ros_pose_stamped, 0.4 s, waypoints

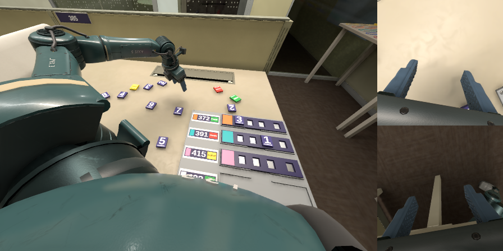R 551 -296 111, 1 -1 -100, -85 -53 0, 72. L 501 489 77, 35 4 -94, -13 -99 -9, 68. Base. Head 42 49. Camera 87 52 462, 48 44 -76, 67 -74 0
right_pose: {position: {x: 0.5509, y: -0.2960, z: 0.1106}, orientation: {x: 0.875, y: -0.485, z: 0.004, w: 0.001}}
right_gripper: {position: 0.0717}
left_pose: {position: {x: 0.5012, y: 0.4894, z: 0.0773}, orientation: {x: -0.981, y: 0.072, z: -0.176, w: 0.035}}
left_gripper: {position: 0.0677}
base: {forward: 0.0000, left: 0.0000, turn_left: 0.000}
head: {pan: 0.736, tilt: 0.864}

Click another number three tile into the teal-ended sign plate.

right_pose: {position: {x: 0.5510, y: -0.2958, z: 0.1104}, orientation: {x: 0.875, y: -0.485, z: 0.004, w: 0.001}}
left_pose: {position: {x: 0.4998, y: 0.6481, z: 0.0643}, orientation: {x: -0.968, y: -0.075, z: -0.240, w: 0.017}}
head: {pan: 0.734, tilt: 0.863}
